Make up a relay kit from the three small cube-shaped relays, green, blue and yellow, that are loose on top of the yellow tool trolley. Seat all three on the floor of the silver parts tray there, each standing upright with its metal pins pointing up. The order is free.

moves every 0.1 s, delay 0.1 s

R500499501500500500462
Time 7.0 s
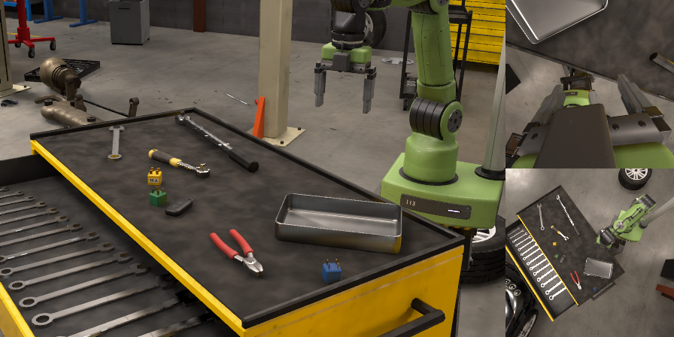C521 R551598591500600500408500540094e600540634

R489502502499503502500
R473506504497509505500
R460509505495513507500
R453510505494515509500
R451510506494516510500
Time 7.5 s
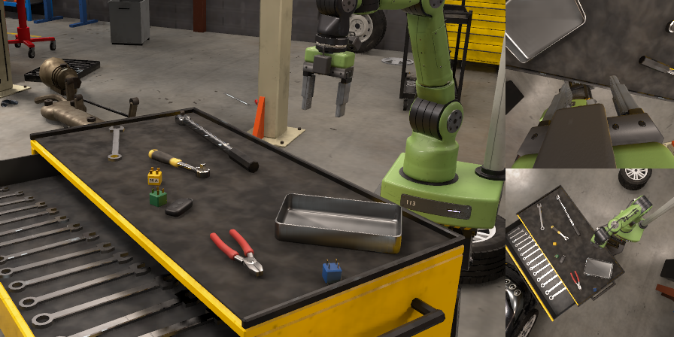C521 R535602592490599495417494555056e595542632

R451510506494516510500
R451510506494515510500
R451510506494515510500
R451510506493516510500
R452510506493516510500
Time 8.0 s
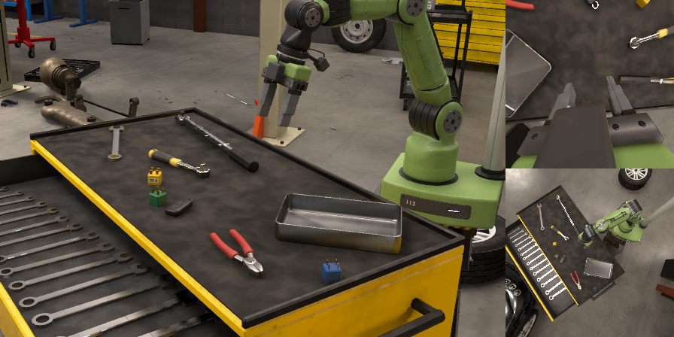C521 R508608595471595490438489578056e584547630

R452510506494516510500
R451510507494516510500
R451510507494516510500
R452509507494516510500
R452510507494515510500
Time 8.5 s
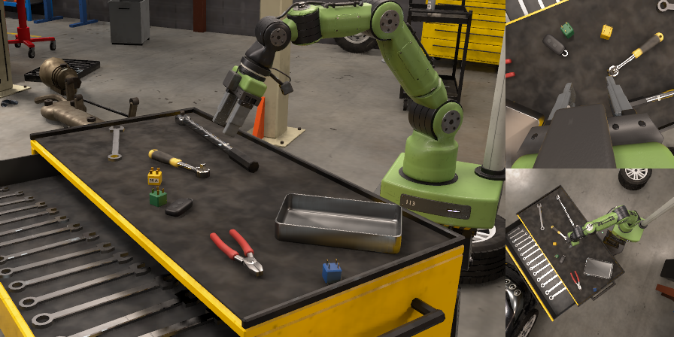C521 R482614598452588492467490594056e570557626

R453512507494516510500
R454516506494516510500
R456519506494516510500
R463521505494514509500
R472523504495512508500
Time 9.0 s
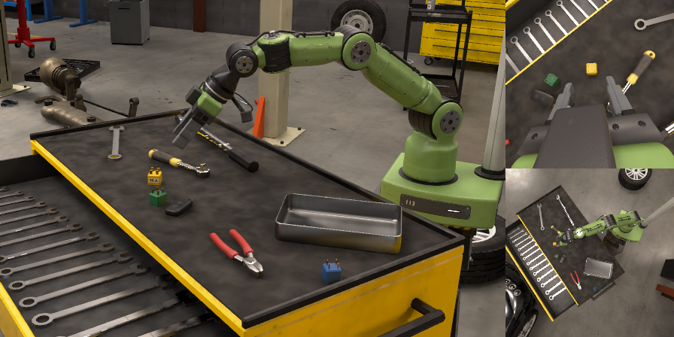C521 R457624602437578500496497600056e556574622

R484517502497509506500
R495506501
R500499500
hold
hold
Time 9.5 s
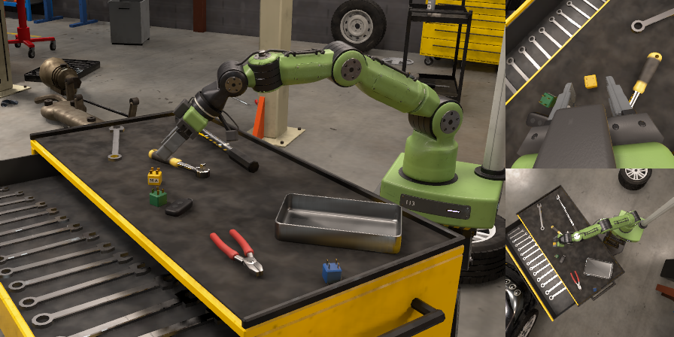C521 R453629602433575503504500600056e553580620

R498507500
R492520500
R489527500
R488527501
R490522501
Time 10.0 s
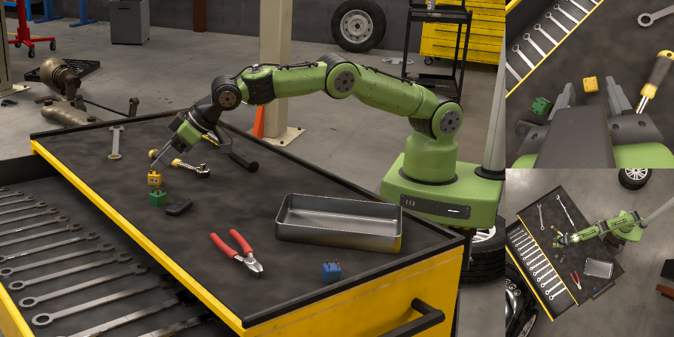C521 R448640602434575503504500600056e549589619

R494516501500500501460
R497509501500500501460
R499503501500500501460
hold
R501499501500500500460
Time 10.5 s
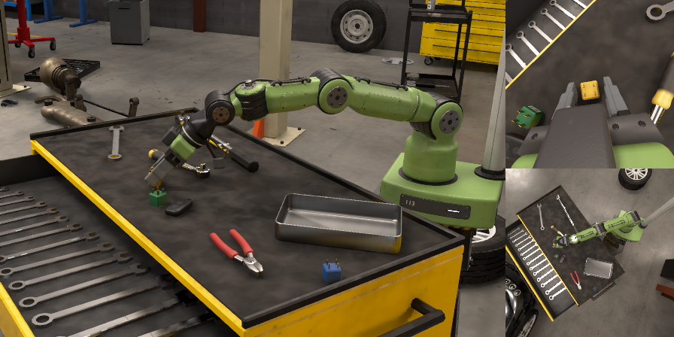C521 R446645602433574503504500600027e547595619

R501498500500500500467
hold
hold
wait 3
R503498502
R503497502
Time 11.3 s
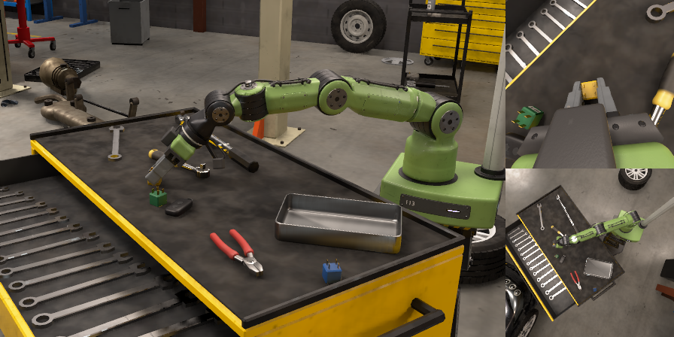C521 R445645602433574503504499600026e547595619

hold
R502498501
hold
hold
R505484501
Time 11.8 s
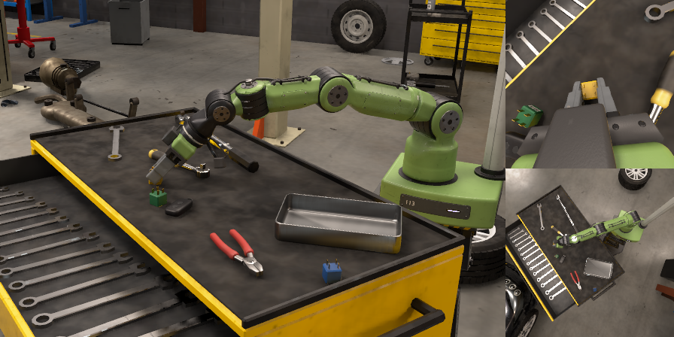C521 R446645602433574503504499600026e547594619

R510470500
R519461496499501500500
R527462491500502500500
R536472483500502500500
R542486477500503499500
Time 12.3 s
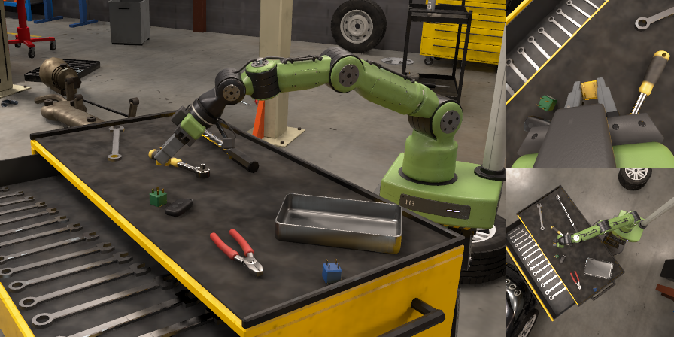C521 R455629599433574504506500600026e557576617

R545494474500503499500
R545498473
R546499473500503500500
R545499473
R545499473501503499500
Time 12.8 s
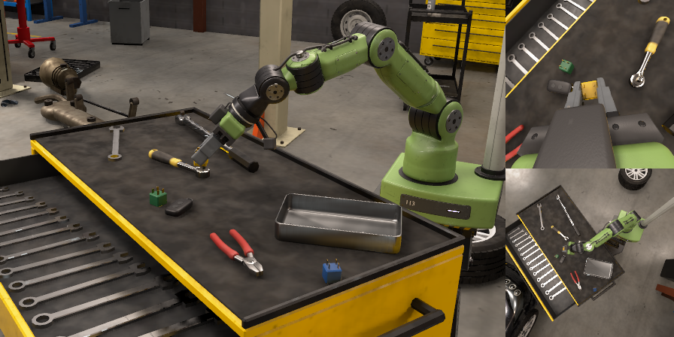C521 R478627584433574506510501599026e572564609

R545499473501503499500
R545500473500503500500
R544500473500503500500
R544499473
R544499473500502500500
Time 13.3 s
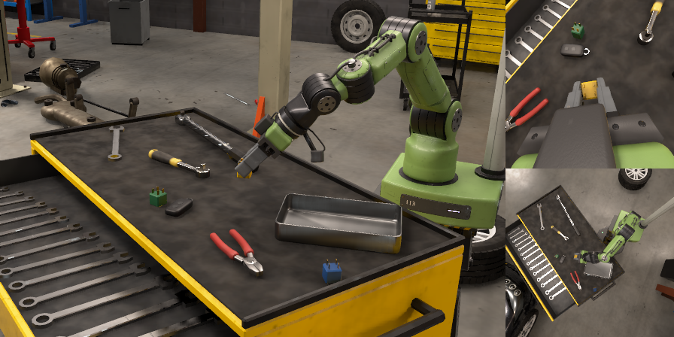C521 R502627569434574510515500599026e586562601

R544499474500503500500
R544500474500503500500
R543500474500503500500
R541502475
R531508481500502500500
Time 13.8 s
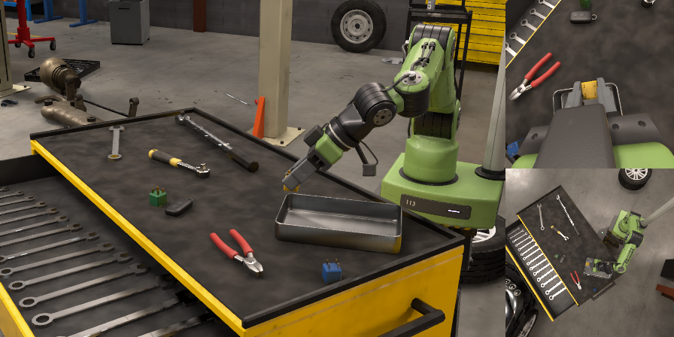C521 R526627553434574513520500598026e599565591

R519513488
R507510495
R501503499
R499499502500500499500
hold
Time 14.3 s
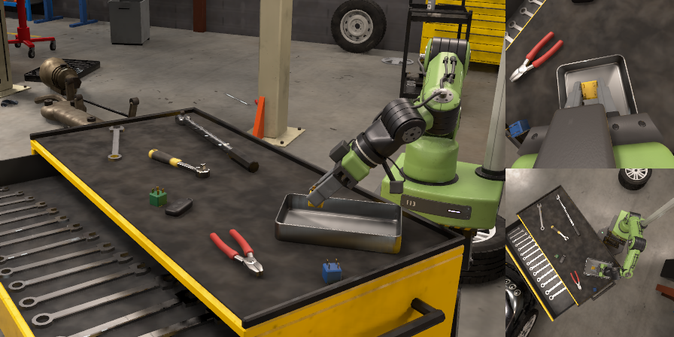C521 R534631548434574514521500598026e602569587

hold
R500499501
hold
R499499501
R498500502
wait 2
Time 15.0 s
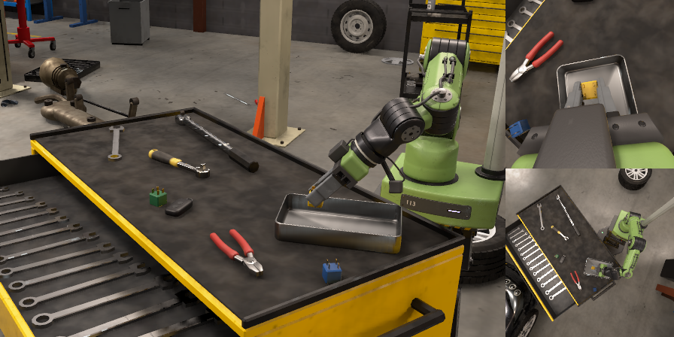C521 R533632548435574514521500598026e602569587

R500498501
hold
R498504503
R494515505
R492521506e487507499
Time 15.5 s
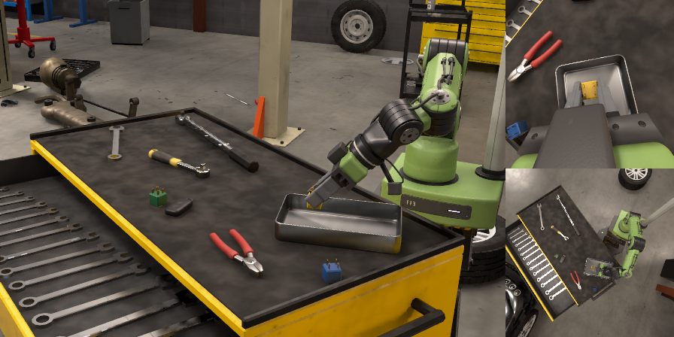C521 R532635549435574514521500598026e600570587

R492522505
R494517503
R497512502
R498507502500500500519
hold
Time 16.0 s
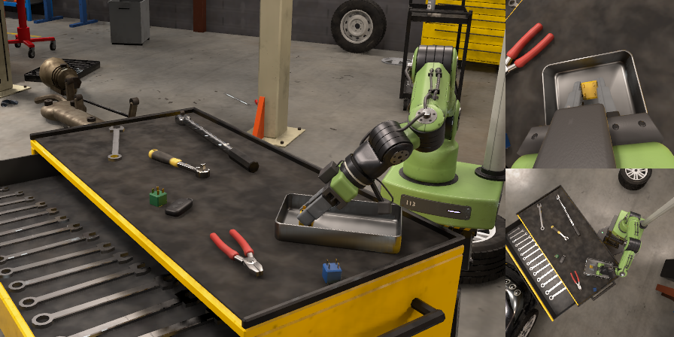C521 R529644550435574515521500598026e596573586

R500499501
hold
hold
hold
hold
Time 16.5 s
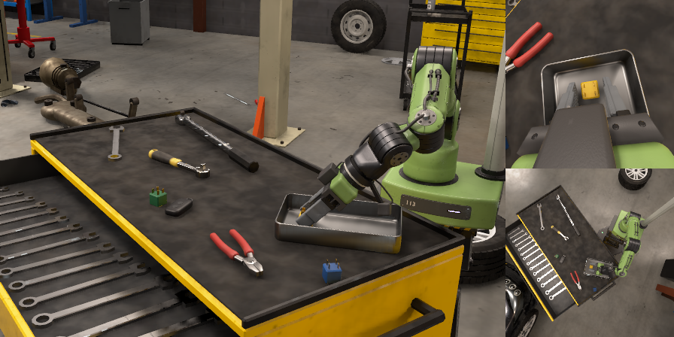C521 R530644550435574515521500598045e596573586

hold
R504482501
R506466500500499500497
R497459504499493501500
R483462509499487502500
R467475515499485502500
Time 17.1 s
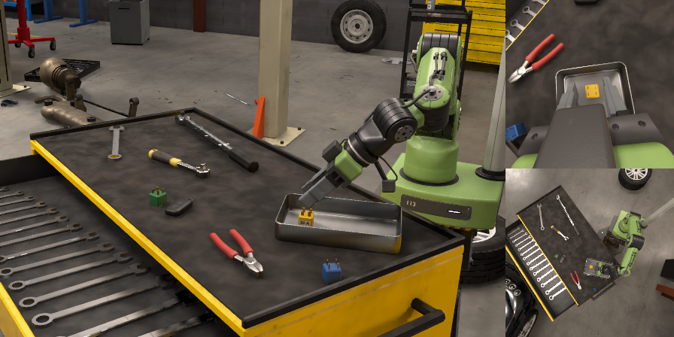C521 R526627551432573505508501600042e598563593

R455490519499484501500
R450498520500484501500
R450499520499484502500
R451499520499483502500
R451498521499483502500
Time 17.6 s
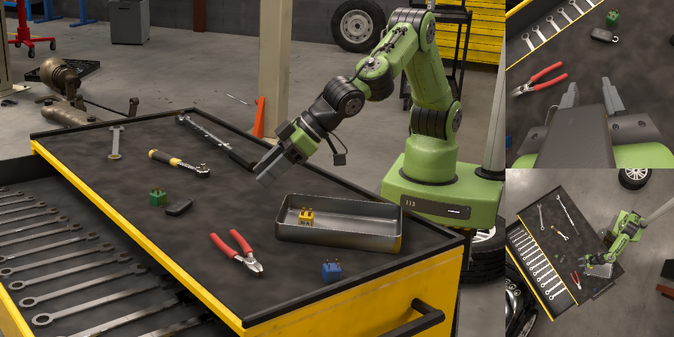C521 R502626561431571486481501598042e584557609

R451499521499484501500
R451500520499484501500
R451500520499483502500
R451500520499483502500
R452500520498484502500
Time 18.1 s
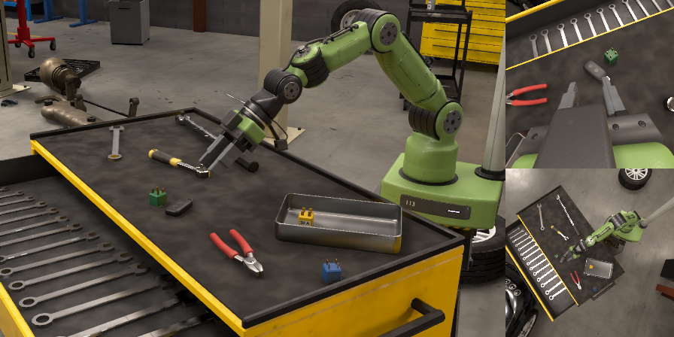C521 R475626572437569465452500588042e566563622

R454502519498484502500
R462508513499486502500
R472513506499489501500
R486509501499494501500
R497502500500498501500
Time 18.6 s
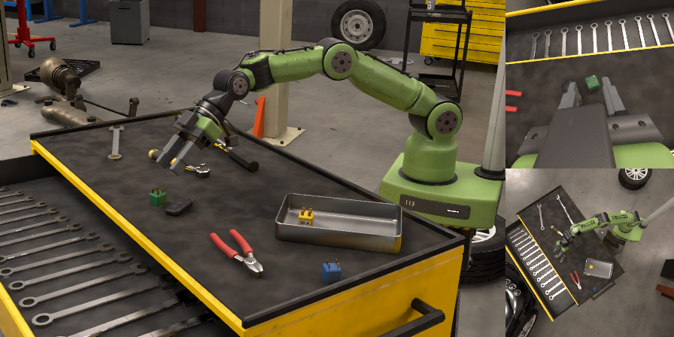C521 R457630577445567451434500575042e549581631

hold
hold
R500499502
hold
R499505499
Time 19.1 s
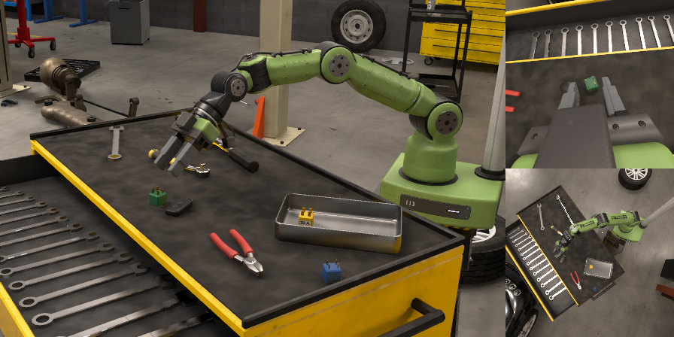C521 R457630577444567451434500575042e549581631

R495515495
R492522492
R492524492
R494519493
R496513495
